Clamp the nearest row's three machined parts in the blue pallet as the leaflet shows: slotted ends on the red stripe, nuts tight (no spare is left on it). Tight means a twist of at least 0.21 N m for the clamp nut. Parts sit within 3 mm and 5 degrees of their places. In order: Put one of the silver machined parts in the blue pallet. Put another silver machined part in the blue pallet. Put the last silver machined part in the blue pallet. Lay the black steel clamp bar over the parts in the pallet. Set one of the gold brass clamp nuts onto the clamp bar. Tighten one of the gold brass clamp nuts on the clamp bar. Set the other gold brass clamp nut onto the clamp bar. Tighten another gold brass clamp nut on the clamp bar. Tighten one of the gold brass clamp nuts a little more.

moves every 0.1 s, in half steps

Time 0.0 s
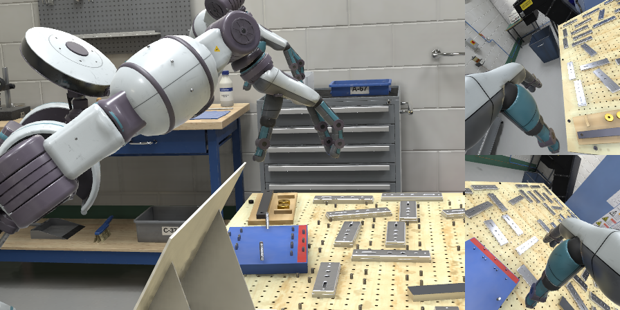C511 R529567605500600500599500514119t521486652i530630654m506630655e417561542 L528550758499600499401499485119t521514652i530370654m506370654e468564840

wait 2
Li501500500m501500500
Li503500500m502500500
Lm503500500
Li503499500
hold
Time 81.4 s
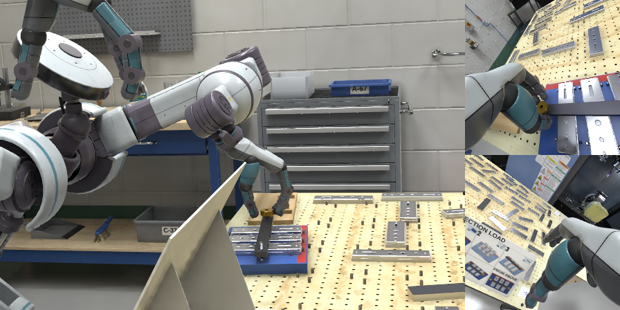C511 R452518476500600500597500477119t521486652i530630654m506630655e362529543 L515611663498600499406498465036t521471653i533414654m509414655e510542767

hold
Lt500499500m500501500
Lt500495500i500504500m500505500
L501502498499502498500t500492500i500507500m500508500
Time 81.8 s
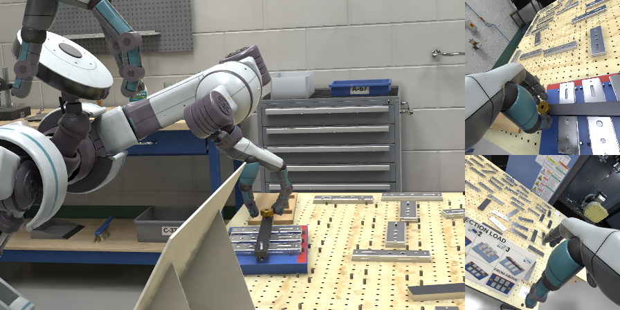C511 R451518476500600500597500477119t521486652i530630654m506630655e362529543 L515611664499600500406499465034t522469653i533415654m509415655e510541766

L500502500499504498500t500490500i500510500m500510500
L501500502500508500500t500496500i500505500m500505500
L501500502500520500500t500499500i500501500m500502499e495496520
L498500501500536500500t500490497i499504498m499505497
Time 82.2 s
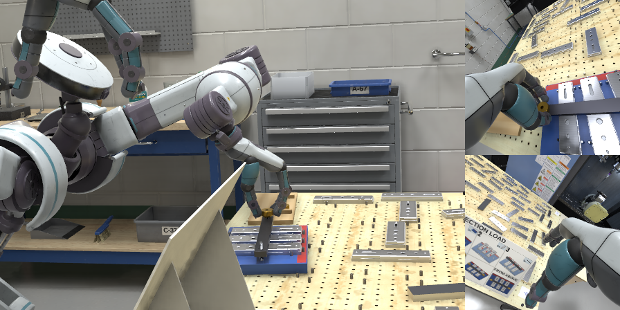C511 R452518476500600500597500477119t521486652i530630654m506630655e362529543 L515611664500600500404500473023t522464654i534421655m509421655e509541768

L496500501500562500500t501481494i499508497m499508496
L498502501501590502500t501477492i499511496m499511495e490532601
L499500502499602502500t501479493
L499498504496600501500i498511497m500512496e481552614
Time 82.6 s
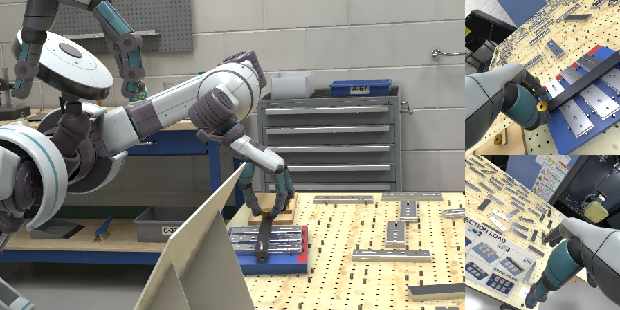C511 R452518476500600500597500477119t521486652i530630654m506630655e362529543 L515611664499600502405499531019t522461653i534422654m508421654e507547786

L499498502496594501500e477538594
L499498502498586501500e479528571
L499500502497580503500
L499500502497576503500e493542540
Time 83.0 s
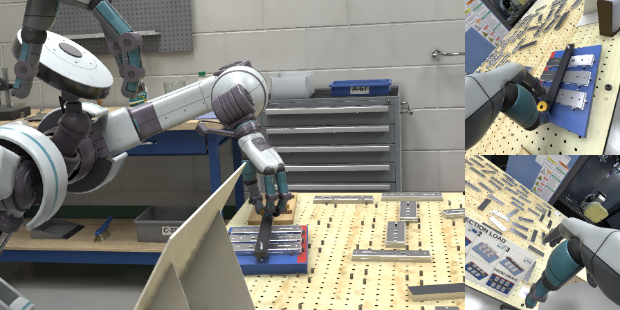C511 R452518476500600500597500477119t521486652i530630654m506630655e362529543 L515611664500600502444499583020t521461653i533422654m509421655e504554801

L499498502499574502500
L499500502499574502500
L501500502499574502500
L500500500499576502500e519550480
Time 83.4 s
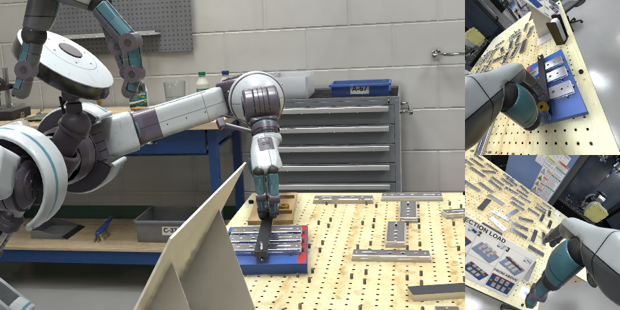C511 R452518476500600500597500477119t521486652i530630654m506630655e362529543 L515611665501600500496500600020t521461653i533422654m509421655e505564803

L498500501501578502500
L500500500502582501500
L500500500502590501500e532538430
L500500500502596501500
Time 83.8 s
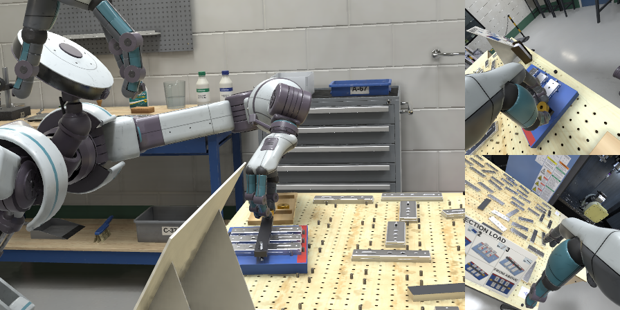C511 R452518476500600500597500477119t521486652i530630654m506630655e362529543 L515611665500600499555501584020t521462653i533422654m509421655e511574793

L500500500504604501500e532518397
L500500500504610501500e529502385
L500500500504612499500e524488381
L500498500504606499500e516488391
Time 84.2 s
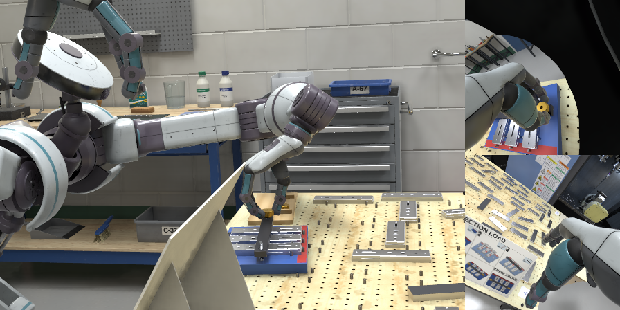C511 R452518476500600500597500477119t521486652i530630654m506630655e362529543 L515611665499600498598501519020t521462653i533423654m509422655e517576771

L498498501506568498500
L498498501506526498500t503477493i499509497
hold
hold
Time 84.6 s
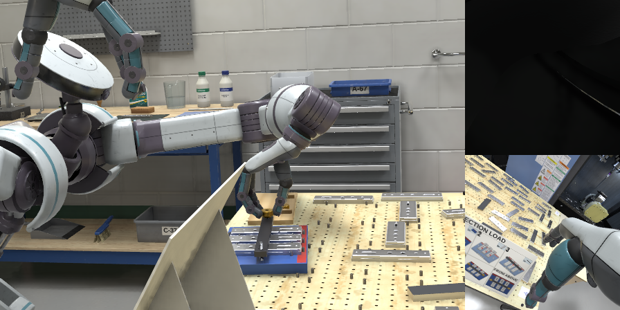C511 R452518476500600500597500477119t521486652i530630654m506630655e362529543 L515611664498600499599502488020t522463653i534423654m509423654e518576762

Lt502481495i499507498m500508497
L499498502501496498500t501493498i499503499m500503499
L499498502501494498500t500501500i500499500m500499500
L499500502501490498500
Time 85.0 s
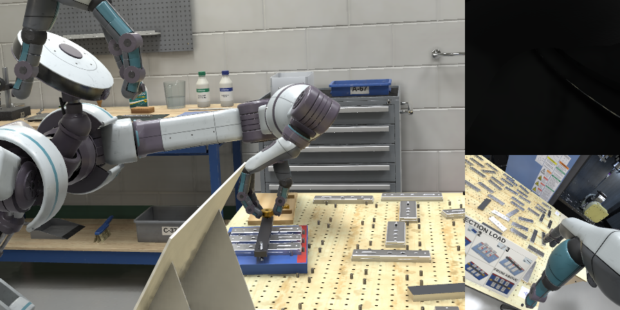C511 R452518476500600500597500477119t521486652i530630654m506630655e362529543 L515611664499600499599501490022t522465653i534423654m509422655e518576762

L501500502501476498500i500499500m500499500
L501500502502458499500t500499500i500498500m500499500e494494543
L499500504500428500500t501501500i500497500m500497500
L499500502499398498500t501505499i500493500m500492499e479490608
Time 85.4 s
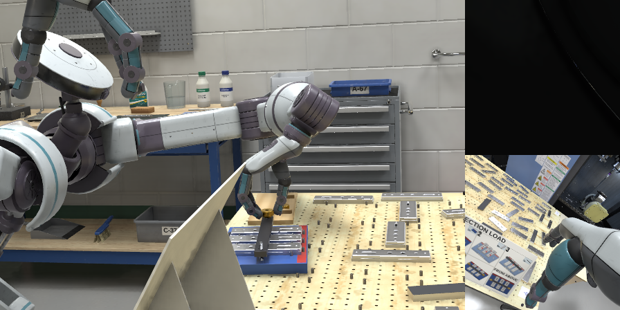C511 R452518476500600500597500477119t521486652i530630654m506630655e362529543 L515611664500600501598500522026t521467653i534421654m509420655e517575771

L499500504499384498500t501506499
L499498502498384499500t500504500m500496500e465474616
L498500501496396499500t500501501i500498501
L498498501494406500500e462460586
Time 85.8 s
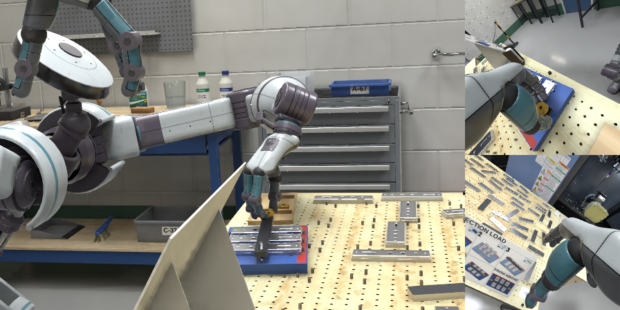C511 R451517476500600500597500477119t521486652i530630654m506630655e362529543 L515611665500600502551498586037t522471653i534415654m509413654e510569793

L498500501496414499500t500499500
L500498500496422499500e468448549
L499498498496426499500
L499498498497428497500
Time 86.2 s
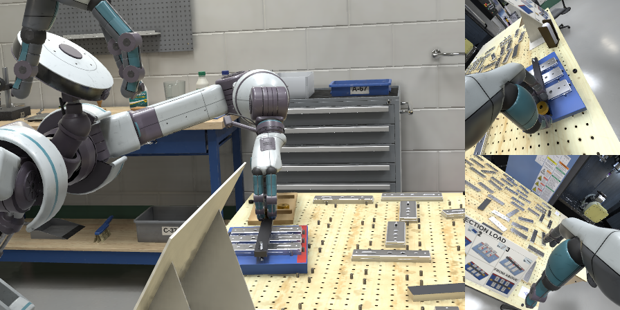C511 R451518476500600500597500477119t521486652i530630654m506630655e362529543 L515611665499600501494499600036t522470653i534414655m509414654e504559803

L499498498497430497500
L500500500498430499500e494472493
L500500500499428498500e508498485
L501500498499424498500
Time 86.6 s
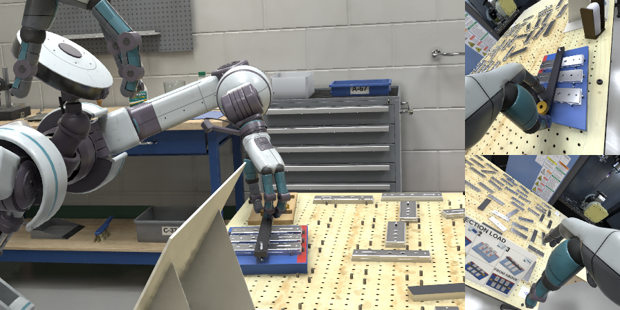C511 R451517476500600500597500477119t521486652i530630654m506630655e362528543 L514611664498600500445499583036t522470653i534414655m509414654e503553802

L501500498499420498500
L501498496501416496500
L499498496501408496500e515446408
L501498496501400498500
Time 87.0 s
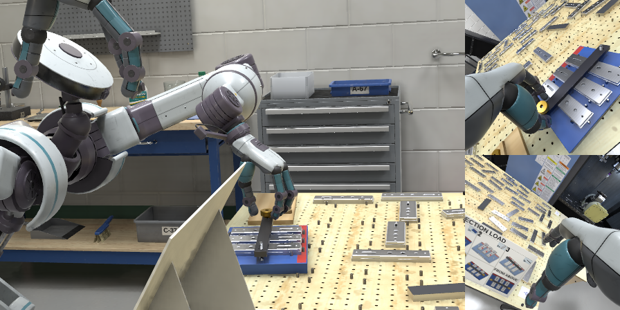C511 R452518476500600500597500477119t521486652i530630654m506630655e362529543 L515612664498600499406498535036t522470653i534414655m509414654e506546789

L503498497503392497500e513446373
L503498497503388497500
L501496498503418497500
L501498498503464497500
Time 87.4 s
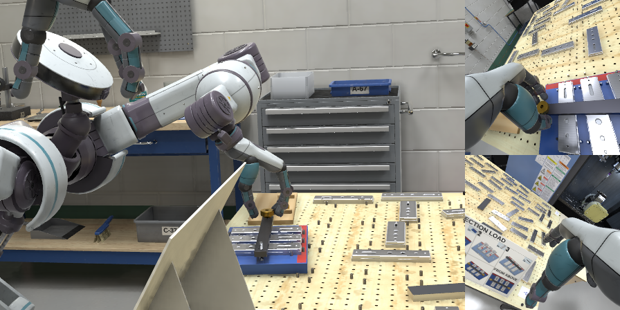C511 R451518476500600500597500477119t521486652i530630654m506630655e362529543 L515611664498600499407498463036t522470653i534414655m509414654e509540766

L502498501503490497500
hold
Li500502500m500501500
Lt500496500i500506500m500504500
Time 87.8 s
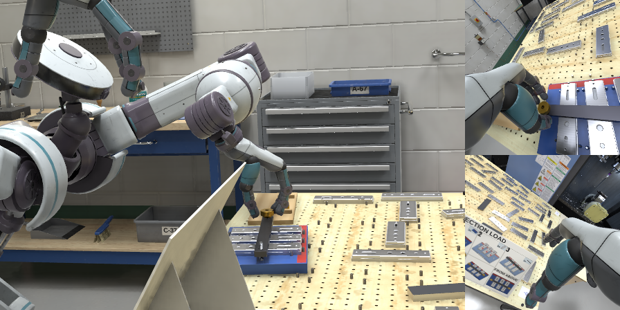C511 R452517476500600500597500477119t521486652i530630654m506630655e362529543 L515611664499600500409499459036t522470653i534415655m509414654e509539764

L499502498500502500500t500493500i500507500m500507500
L500502500500506500500t500490500i500507499m500510500
L501500502500508500500t500496500i500506499m500505500e496492507
L499500502500518500500t499500500i500501500m500499500
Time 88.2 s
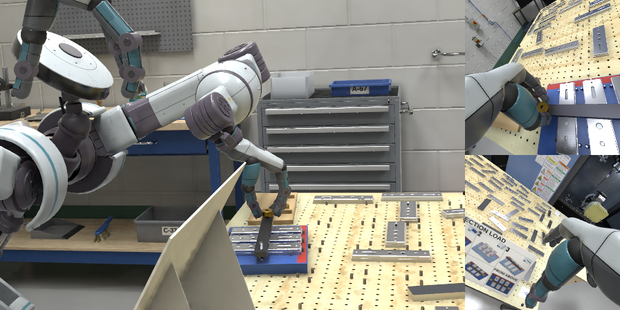C511 R452518476500600500597500477119t521486652i530630654m506630655e362529543 L515611664499600500407500463023t522464654i534421655m509421655e509538765

L498500501500532500500t500494498i499504499m500502498
L498500501500560500500t500485496i498508498m500507497
L498500501500590500500t502478493i498513496m500511496e492530600
L499500502498604501500m499511496e484538617
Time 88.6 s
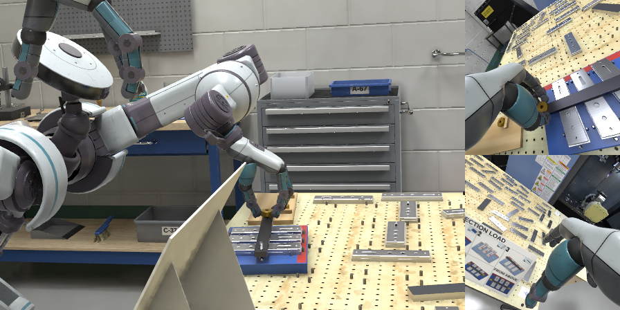C511 R452518476500600500597500477119t521486652i530630654m506630655e362529543 L515611664500600502400499505020t521462653i533422655m509421654e508542778

L499500502498602501500t503479493i498513496m499512496
L499500502496596501500i498513496e481552601
L499500502497588503500m500511496e478534583
L499500502497582503500
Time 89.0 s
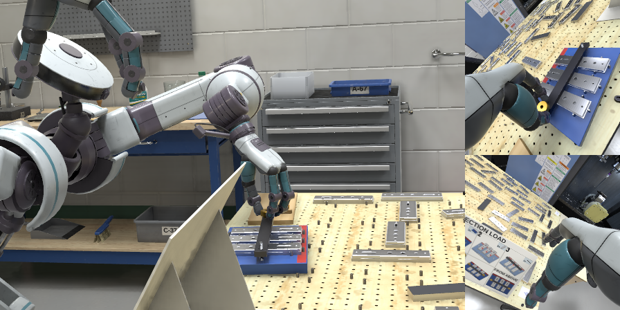C511 R452518476500600500597500477119t521486652i530630654m506630655e362529543 L515611664500600502428499569019t522462653i534422655m508422654e504550798

L499500502499578502500e492540544
L499500502499574502500
L498500501499572502500
L499500502499572502500e510544499
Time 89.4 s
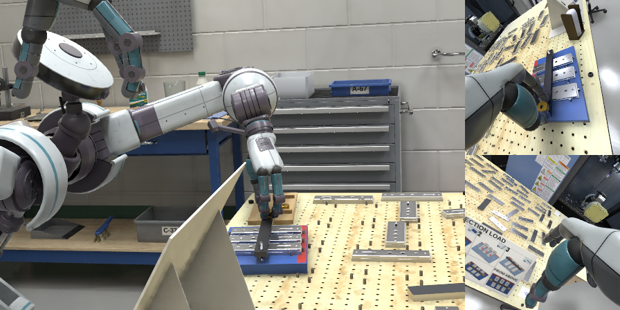C511 R452518476500600500597500477119t521486652i530630654m506630655e362529543 L515611664501600501476499597019t522462653i534422655m508422654e504558804

L499500502499574504500
L499500502501574504500
L499500502501576502500e526546459
L499500502502584501500
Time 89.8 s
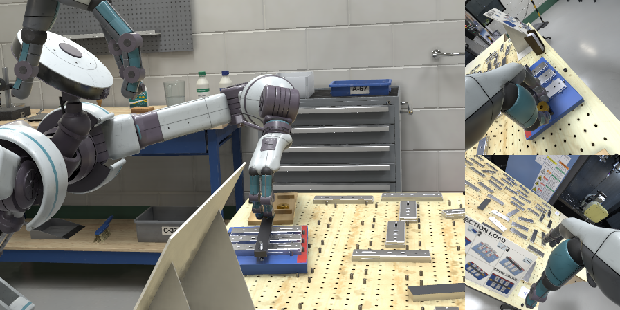C511 R452518476500600500597500477119t521486652i530630654m506630655e362529543 L515611665501600500531500595019t522462653i534422655m508422654e508568799

L499500502502592501500e533538426
L499500502502600501500
L498500501504608501500e534520386
L500500500504612501500e527494380
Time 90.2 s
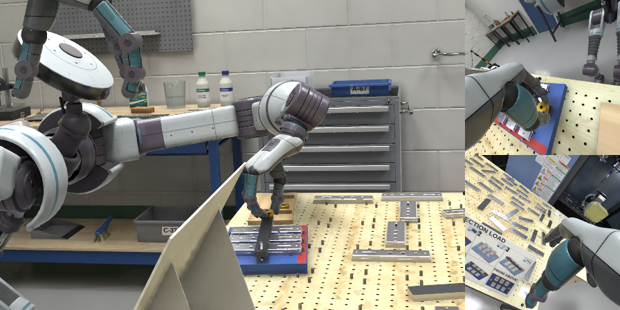C511 R452518476500600500597500477119t521486652i530630654m506630655e362529543 L515611665500600499587501549019t520462652i534423655m508422654e515576780

L500500500504612499500e519482386
L500498500504590499500
L499498502506546498500
L499498502506514498500
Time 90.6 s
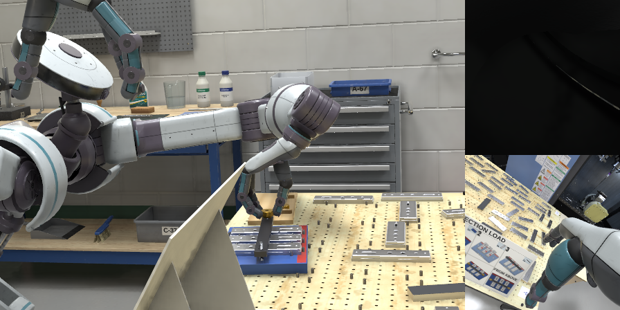C511 R452518476500600500597500477119t521486652i530630654m506630655e362529543 L515612664499600499599501489020t522463653i534424654m508423654e517575763

hold
hold
L499498502501496498500t501487497i499506498m500505498
Lt500499500i500501500m500501500
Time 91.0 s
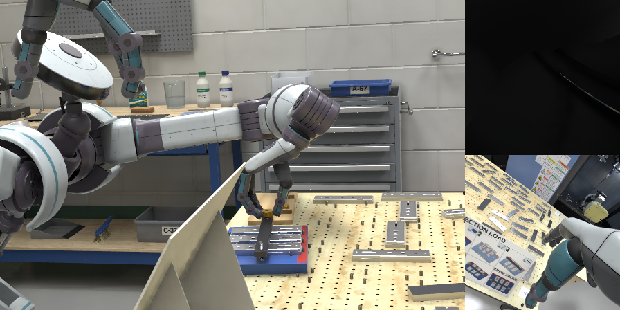C511 R452518476500600500597500477119t521486652i530630654m506630655e362529543 L515611664499600500599501488020t522464653i534424654m508423654e518575762

L499498504501494498500t500501500i500499500m500499500
L501500504502490499500
L501500502500476500500t501500500i500498500m500499500e498494521
L501500502499458498500m500499500
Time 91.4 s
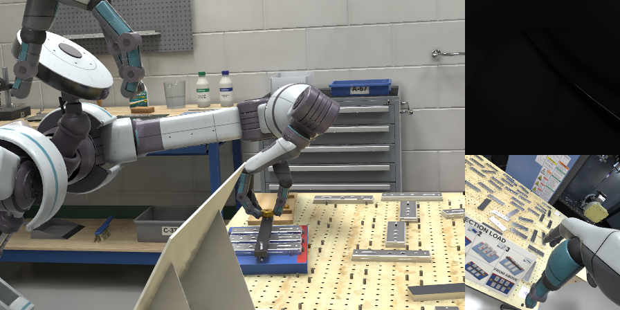C511 R451518476500600500597500477119t521486652i530630654m506630655e362529543 L515611664499600500600501497024t521466653i534422655m508422654e517574764

L501500504499426498500t501503500i500495500m500495500e490494572
L499500502499398498500t501506500i500492500m500491500
L499498502498384499500m500493500e471482621
L499500502498384499500t500502500
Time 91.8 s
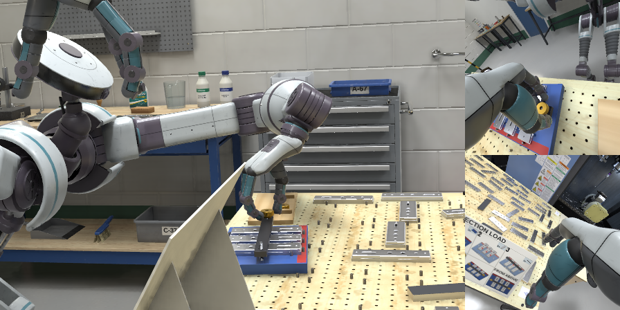C511 R452518476500600500597500477119t521486652i530630654m506630655e362529543 L515612665500600502580499560037t522471653i534415655m508414655e514572783

L499498502496394499500m501500500e463466600
L498500499494406500500
L499498498496412499500e465450564
L500498500496420499500
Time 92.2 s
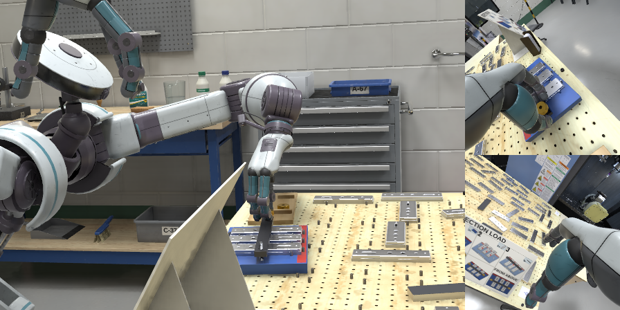C511 R452518476500600500597500477119t521486652i530630654m506630655e362529543 L515612665499600502521498598037t522471653i534414655m509414654e506563799

L500496500495426497500e471444536
L498498499496428499500
L498498499498430499500
L499500498498430499500e498488494
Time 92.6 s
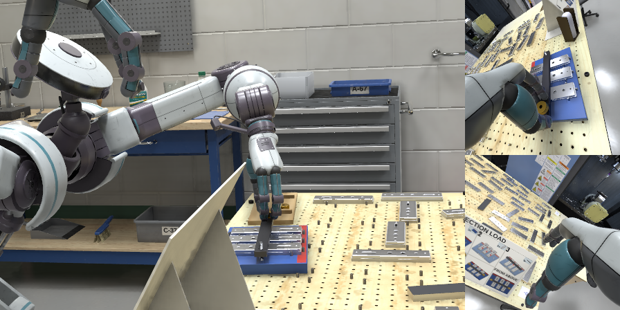C511 R451518476500600500597500477119t521486652i530630654m506630655e362529543 L514612665499600501468498595037t522471653i534414655m509414654e502552803

L501498498497428497500e508502483
L501500498499424496500
L501498496499420496500
L499498496499416498500e511450430
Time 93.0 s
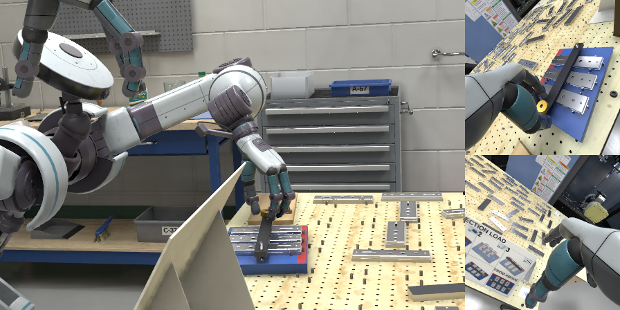C511 R452518476500600500597500477119t521486652i530630654m506630655e362529543 L515612665499600500423499564037t522471653i534414655m509414654e504549797

L499498496499408498500
L501498496501398498500e516446389
L503498495501390498500e513446371
L503498495503388497500
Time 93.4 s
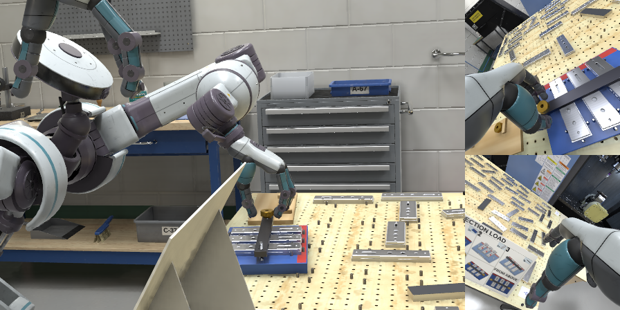C511 R451518476500600500597500477119t521486652i530630654m506630655e362529543 L515612664498600499400498495037t522471653i534414655m509414654e507539776

L501498498503418495500
L501500498503464495500
Le497488482
hold
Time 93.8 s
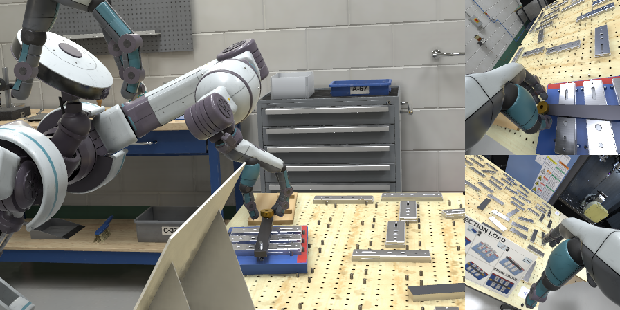C511 R452518476500600500597500477119t521486652i530630654m506630655e362529543 L515612664500600500409500460037t522471653i534414655m509414654e508536764

L500498500
Lt500499500i500501500m500501500
Lt500495500i500505500m500504500
L500500500501502502500t500492500i500508500m500508500
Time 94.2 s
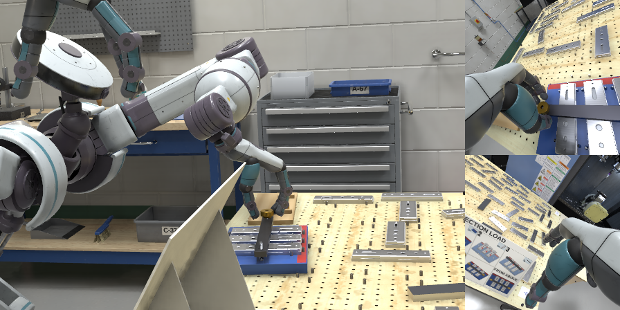C511 R452518476500600500597500477119t521486652i530630654m506630655e362529543 L515611664500600500408500460034t522470653i534415655m509415654e508536764

L500500500501504502500t499490500i500510500m500510500
L500500500500506500500t499496500i500506500m500505500
L500500500500518500500t500500499i499502499m499502499
L498502501500534500500t501491497i499505498m499505497
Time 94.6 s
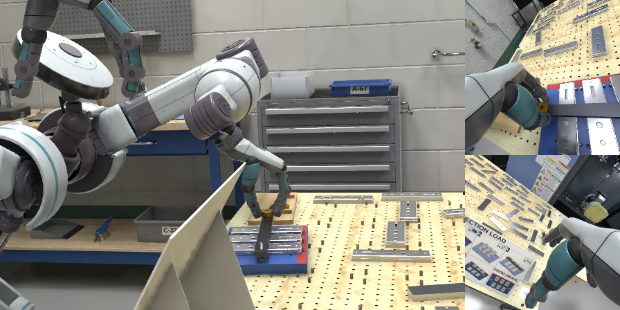C511 R452518476500600500597500477119t521486652i530630654m506630655e362529543 L515611664499600501406500466023t522465654i534421655m509421655e508536766

L498502501500560500500t502482494i498509497m499509496e496516566
L496500501498590501500t502477493i498512497m500511496e489526599
L497498503498602501500
L499500502498600501500e486552610
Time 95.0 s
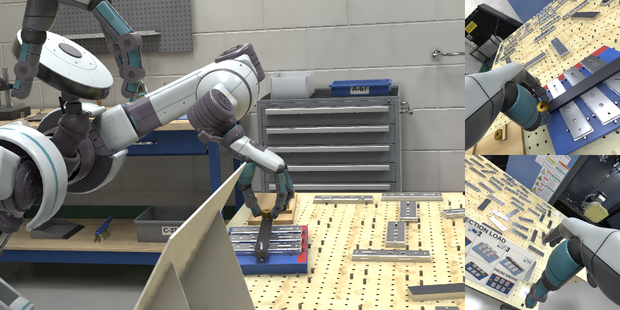C511 R452518476500600500597500477119t521486652i530630654m506630655e362529543 L515612664500600502403499524020t522462652i534422655m509421654e506542783

L499500502499594502500t501480494i498512496
L499500502497586503500e484550582
L499500502497580503500m499511495
L499500502497578503500
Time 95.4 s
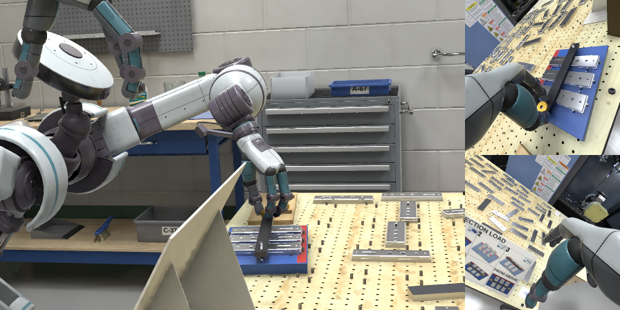C511 R452518476500600500597500477119t521486652i530630654m506630655e362529543 L515612664500600502438499578020t522462653i534422655m509421654e503552800

L499500502497576503500e496540530
L499500502499574502500
L501498502499572502500
L501498502499574502500
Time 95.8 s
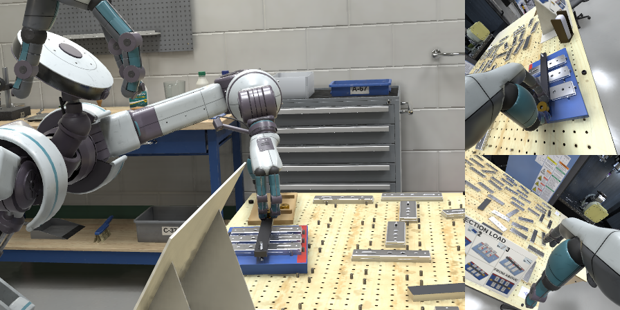C511 R452518476500600500597500477119t521486652i530630654m506630655e362529543 L515612664500600501488499599019t521462653i534423654m508421654e504561803

L501498502501576502500
L500498500501578502500e527548457
L500500500501584502500
L500500500502592501500e532534424
